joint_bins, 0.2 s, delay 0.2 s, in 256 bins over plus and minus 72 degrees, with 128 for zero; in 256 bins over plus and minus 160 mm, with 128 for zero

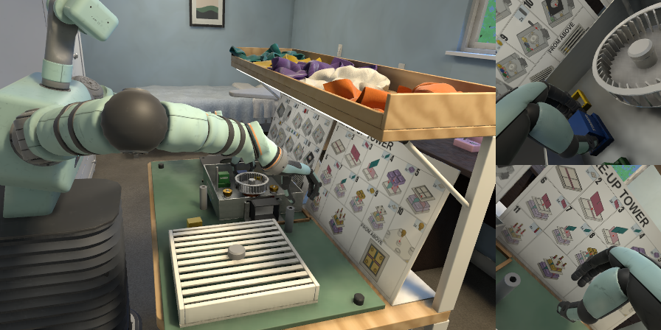R joints 112 82 -106 106 63 -47 86, 636 -296 145, 24 0 -97, 97 0 24, 33, tips 13 17 104, 17 62 105, 4 62 105. L joints 72 36 -51 99 68 -108 100, 592 66 52, 0 1 -100, -100 -1 0, 28, tips 12 -19 104, 17 -59 105, 3 -59 105. Torso joints 156. Base. Camera 296 -978 521, 27 89 -37, 96 -27 4

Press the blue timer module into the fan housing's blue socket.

128 128 128 129 128 128 128 104 128 128 128 128 128 128 128 128 128 129 128 128 129 129 126 129 96 128 132 129 128 124 128 128 125 128 128 128 128 128
